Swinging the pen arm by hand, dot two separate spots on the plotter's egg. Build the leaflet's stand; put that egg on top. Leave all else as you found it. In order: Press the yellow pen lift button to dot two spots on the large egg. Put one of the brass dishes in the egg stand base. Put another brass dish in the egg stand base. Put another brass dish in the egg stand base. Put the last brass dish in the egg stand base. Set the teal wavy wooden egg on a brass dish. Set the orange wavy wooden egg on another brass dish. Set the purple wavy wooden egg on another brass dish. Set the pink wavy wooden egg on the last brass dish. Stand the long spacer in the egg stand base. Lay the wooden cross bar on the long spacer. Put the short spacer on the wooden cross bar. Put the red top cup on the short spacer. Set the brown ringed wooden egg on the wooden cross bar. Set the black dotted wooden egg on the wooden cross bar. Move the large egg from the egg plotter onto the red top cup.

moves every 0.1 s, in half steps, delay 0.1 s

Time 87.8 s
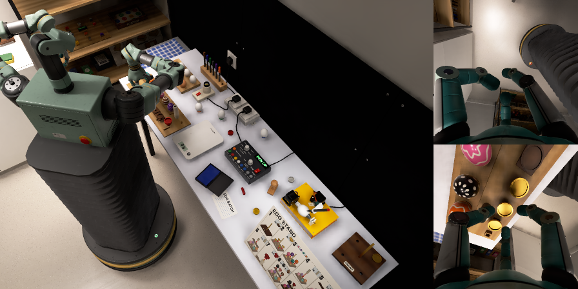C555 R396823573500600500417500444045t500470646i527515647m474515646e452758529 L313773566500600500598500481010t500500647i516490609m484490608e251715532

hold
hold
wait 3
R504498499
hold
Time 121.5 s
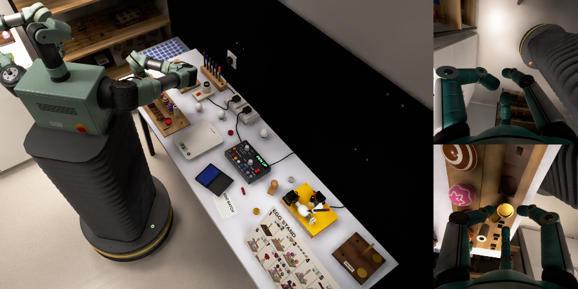C555 R404824562500600500406500466045t500470647i526515647m474515647e466761531 L305773579500600500598500482010t500500647i516490609m484490608e243715545

R501542499
R501530499
hold
hold
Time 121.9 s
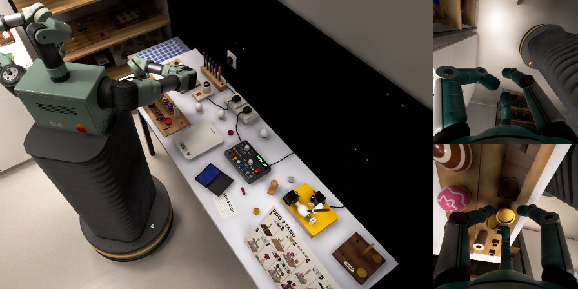C555 R404830562500600500406500465045t500470647i526515647m474515647e466765529 L305773579500600500598500482010t500500647i516490609m484490608e243715545

hold
hold
Rt500505500i496497500m504497500
Ri495497500m505497500
Rt500505500m505497500
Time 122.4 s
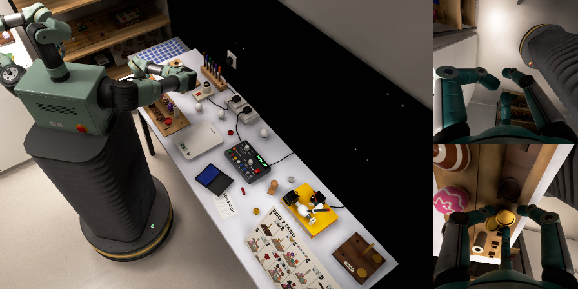C555 R404831562500600500406500465043t500471647i526515647m474515647e466765529 L305773579500600500598500482010t500500647i516490609m484490608e243715545

Rt500505500i495497500m505497500
Rt500505500i495497500m505497500
Rt500501499i498499499m502499499
Rt500504498i494497497m506497497
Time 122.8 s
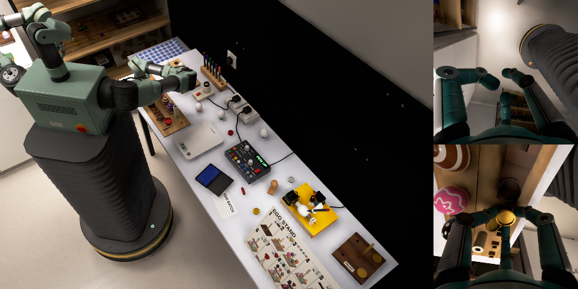C555 R404831562500600500406500465033t500476647i521512648m479512648e466765529 L305773579500600500598500482010t500500647i516490609m484490608e243715545

Rt500508497i490494495m510494495
R501496499t500510496i488493494m512493494
R501478499
R501458499
